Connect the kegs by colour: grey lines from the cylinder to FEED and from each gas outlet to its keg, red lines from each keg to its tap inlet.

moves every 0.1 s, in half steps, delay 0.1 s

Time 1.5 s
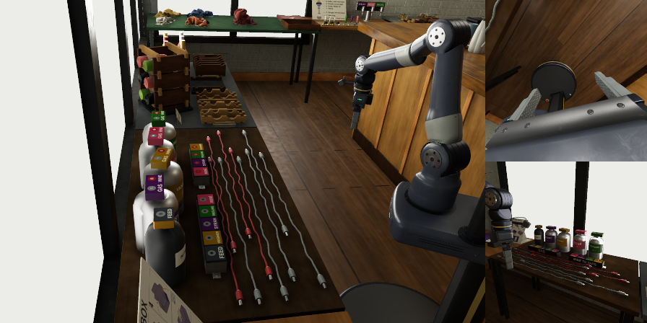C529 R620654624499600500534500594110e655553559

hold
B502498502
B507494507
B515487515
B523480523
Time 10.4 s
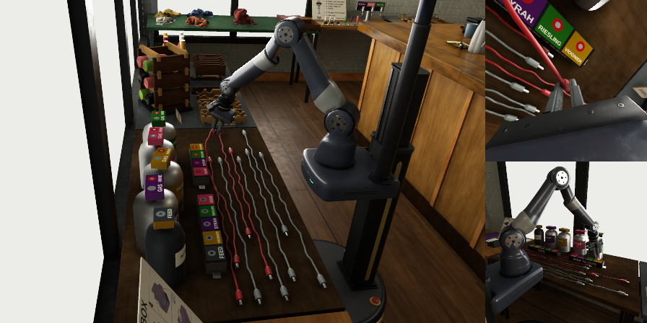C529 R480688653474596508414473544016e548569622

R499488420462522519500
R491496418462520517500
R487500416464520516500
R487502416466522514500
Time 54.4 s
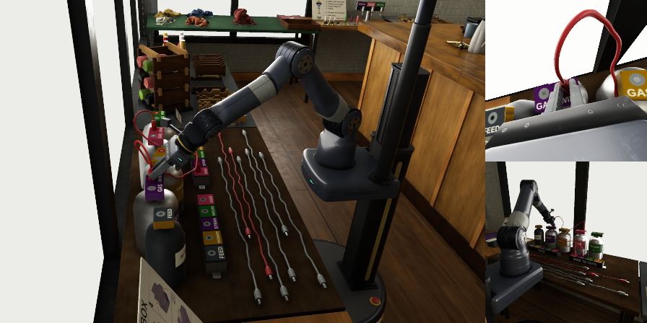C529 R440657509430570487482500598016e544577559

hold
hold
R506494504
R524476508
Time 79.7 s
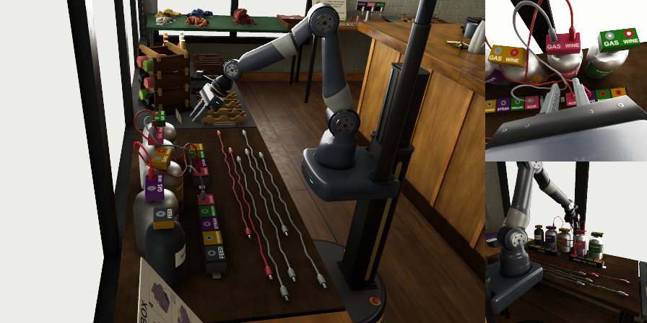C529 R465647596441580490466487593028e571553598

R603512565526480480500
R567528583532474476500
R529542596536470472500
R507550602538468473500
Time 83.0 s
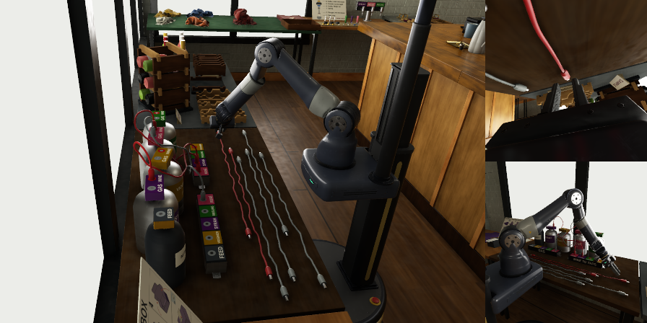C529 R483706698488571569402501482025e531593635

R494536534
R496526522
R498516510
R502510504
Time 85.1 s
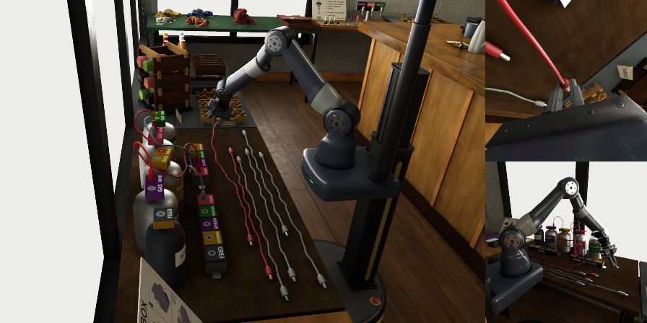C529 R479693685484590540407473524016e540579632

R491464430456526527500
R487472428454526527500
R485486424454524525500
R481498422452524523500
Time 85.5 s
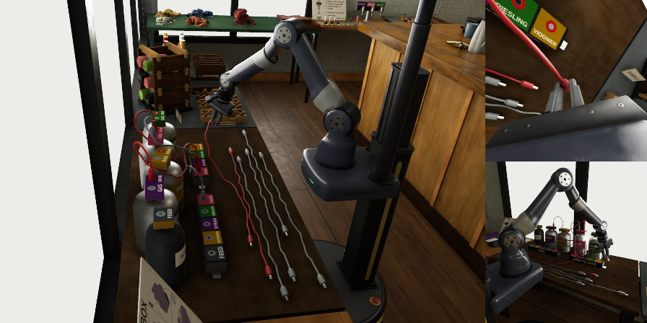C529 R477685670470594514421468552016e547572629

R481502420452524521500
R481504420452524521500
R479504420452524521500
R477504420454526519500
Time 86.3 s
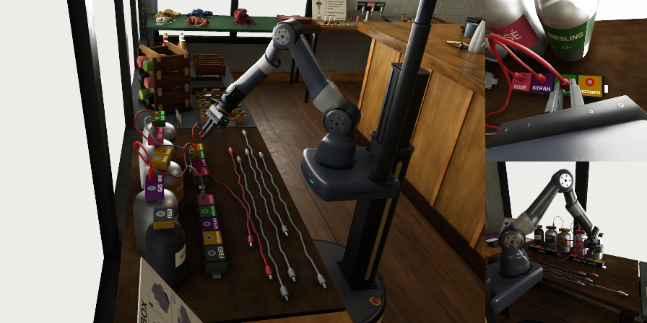C529 R465687637440575473454495589016e544574628

R480508488492504506500
R494502496
hold
hold
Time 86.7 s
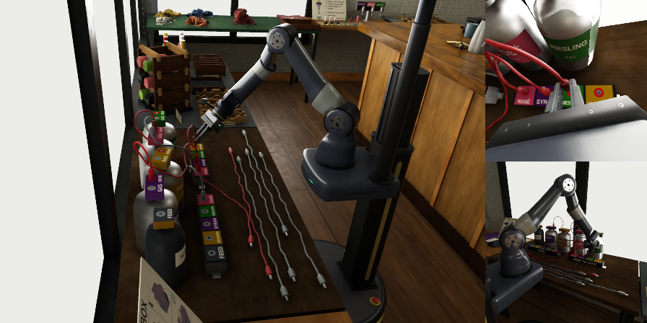C529 R460689634436570470458500591016e541578628

R502512498
R502528498
R502534498
R502530500
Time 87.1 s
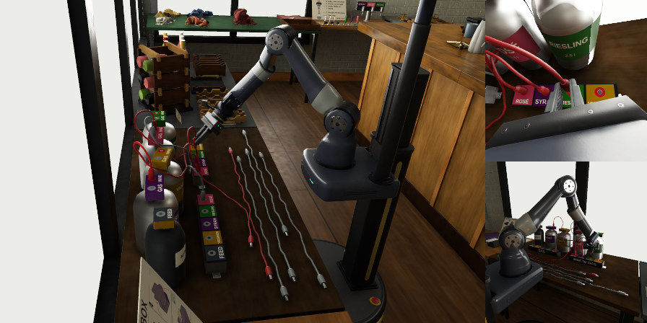C529 R460692634436570470458500591016e539579629

R502522500
R502518500
R500516500
R500516500
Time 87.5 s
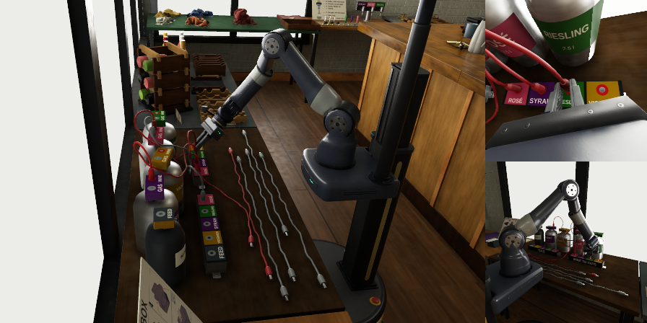C529 R460698634436571470458500591016e536583631

hold
hold
hold
R502512498
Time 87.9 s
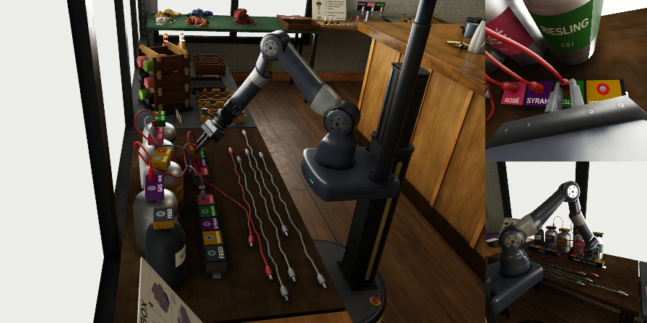C529 R460700634436570470458500591016e535585631

R502524498
R500530500
R502532500
R500532498
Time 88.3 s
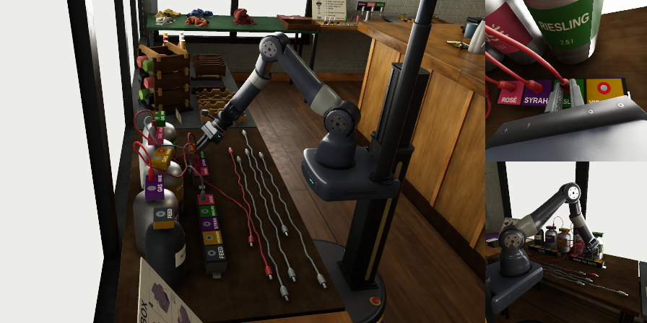C529 R460702634435570470457500590016e534587632

R500534498
hold
R500532498
R500520498
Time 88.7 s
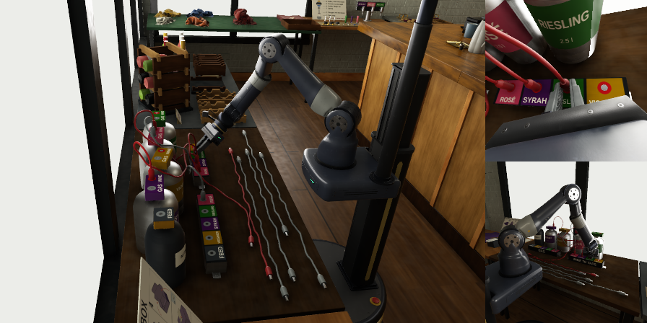C529 R460703634434568469457499590016e534588633

R500506498
R500498498
R502494498
hold
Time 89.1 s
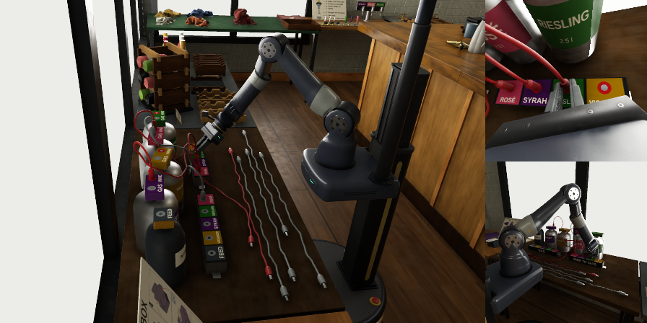C529 R460703634435570470458500591016e534587632

hold
R502498500
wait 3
R502498500500500500512
hold
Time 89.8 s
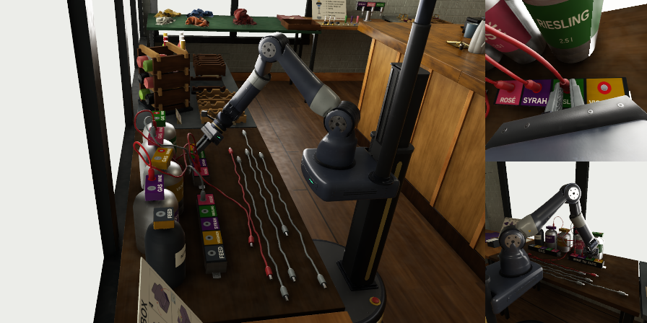C529 R460702634436571470458500591016e534586632

hold
hold
R508492502
R524472508
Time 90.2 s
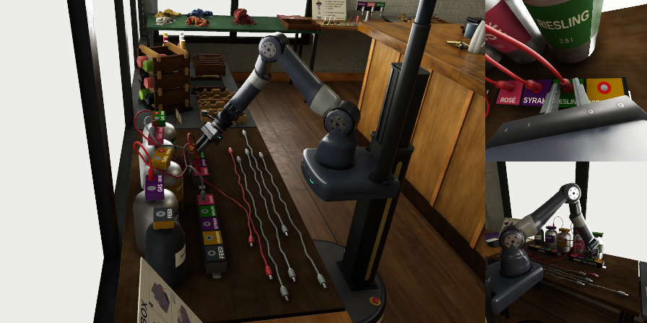C529 R460702634436571470458500591028e534586632

R544450509494504498500
R566432493482516492500
R576426473472528486500
R575432459466534484500
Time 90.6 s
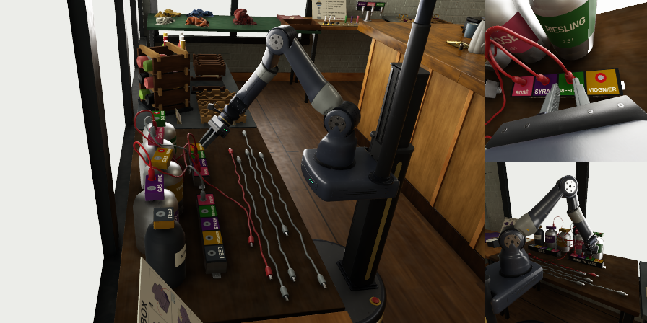C529 R471690634436570469466510593028e546573629

R569440451462536481500
R569440447460538481500
R567442443460538481500
R563452437460536481500
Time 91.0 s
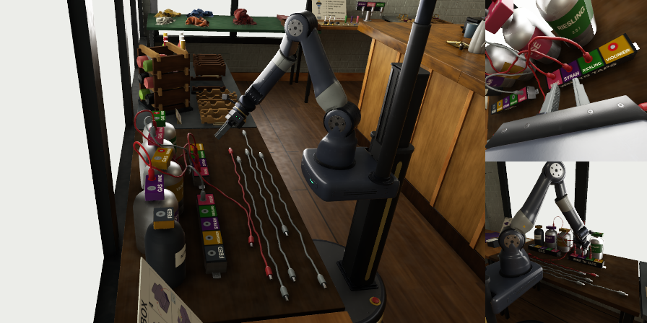C529 R484678625436570467491535593028e557563622

R553468427460532479500
R539486413458528473500
R531500404458524469500
R527508402458522467500
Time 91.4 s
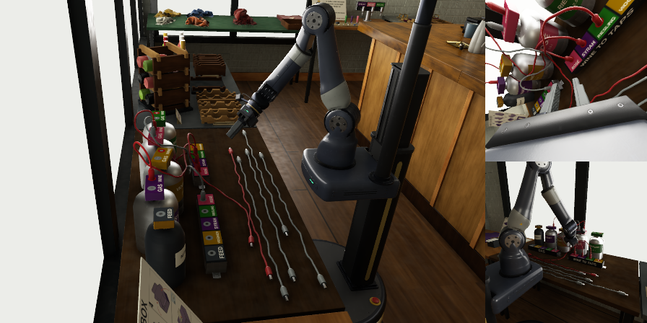C529 R496671608439570462521561577028e568555613

R527508400458520467500
R529508398460518465500
R529508394463518461500
R529512394465518458500
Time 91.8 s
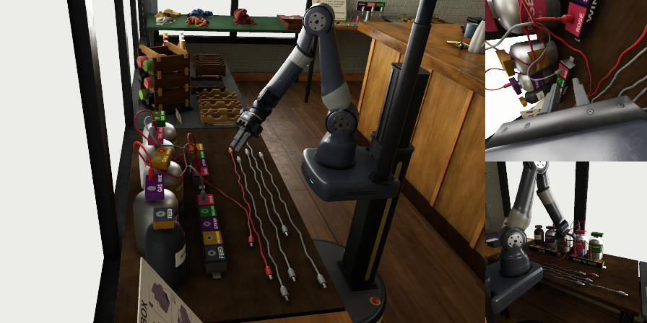C529 R502673586450570449548571550028e567555606

R529520392469516456500
R529534392473514452500
R529544390477512450500
R529550390481512450500
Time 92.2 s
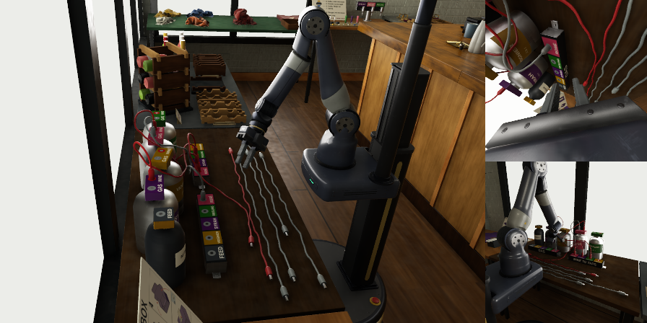C529 R508678562467571438576559526028e560557598

R530552386483512448500
R530552384487512448500
R527554392491512452500
R523556408495512460500
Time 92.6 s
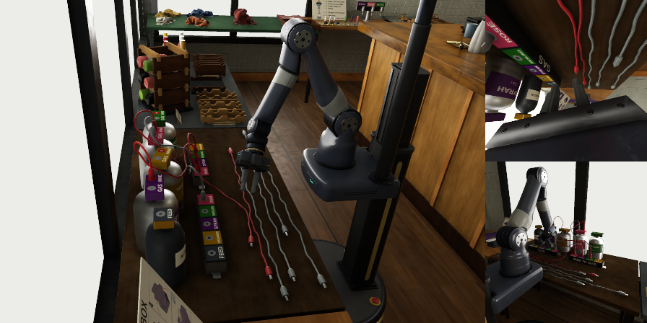C529 R515689536489571431595527513028e547566584

R515554428496510468500
R509546454498508476500
R502532476500504486500
R502516492
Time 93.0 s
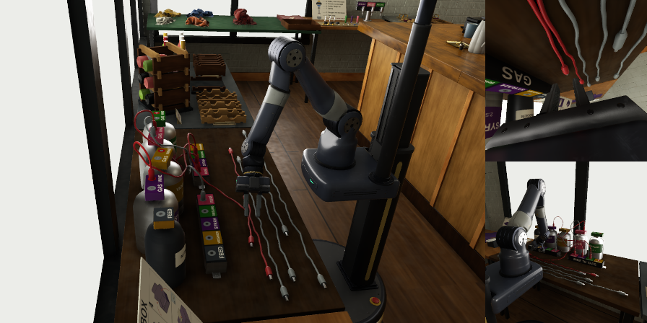C529 R518701520502571429600502505028e538577571

hold
hold
R500498502
hold
hold
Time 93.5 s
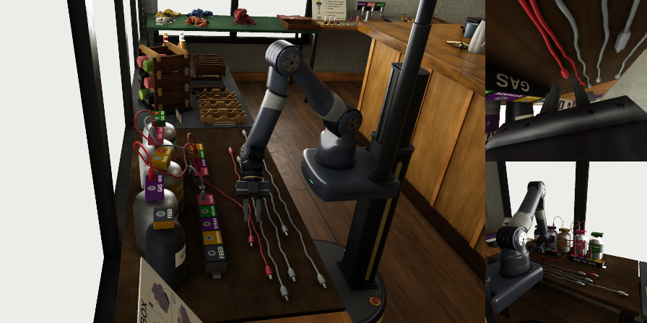C529 R518703519503571429600500504028e537579569

R500498502
R500498504
hold
R500498502
hold
R500500500500500500497
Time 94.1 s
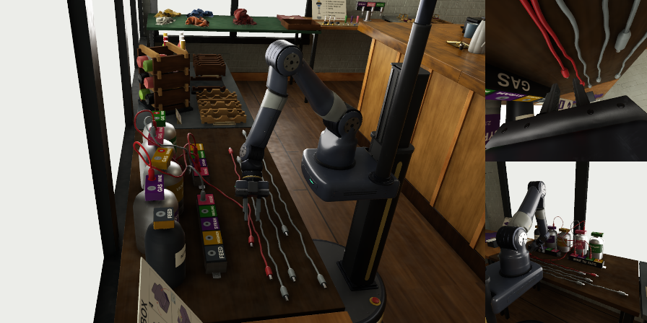C529 R518703519503571429600500504028e537579569

R500510490500504500500
R500524474500508500500
R501534462
R501542456
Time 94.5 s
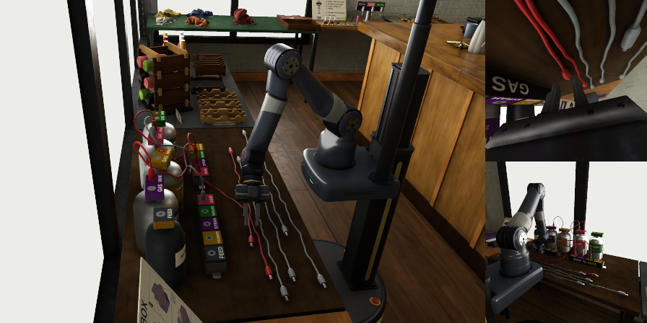C529 R518706515501571429600500501025e536581567

R499538462
R500528476
R500518490
R502510496
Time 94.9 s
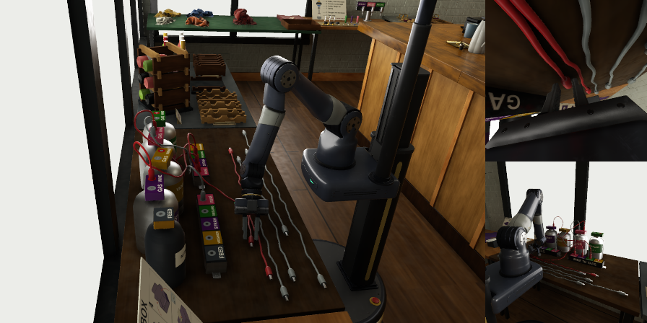C529 R518714508501571429600500501025e534589559

R502506500
R502502502500500500475
R502502502
hold
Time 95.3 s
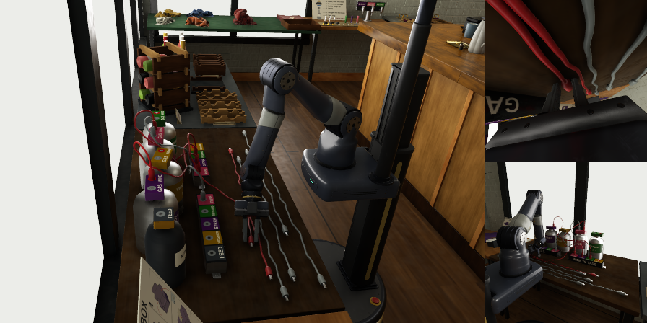C529 R518715507500571429600500501020e533590558

R506502502500500498500
hold
R504502502
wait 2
R502476506500496504500
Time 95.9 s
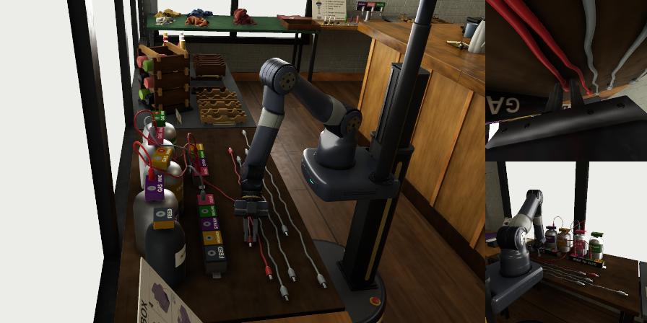C529 R518715507500570429600500501016e533591558

R498448516500492508500
R487430546502488518500
R479424576502484526500
R473430596504484530500
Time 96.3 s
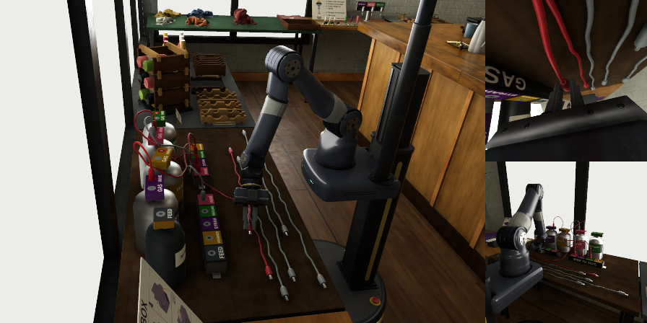C529 R516704514498571430599510508016e537582564

R471440602506486530500
R469444602508488530500
R469444604510490532500
R469444606512490532500
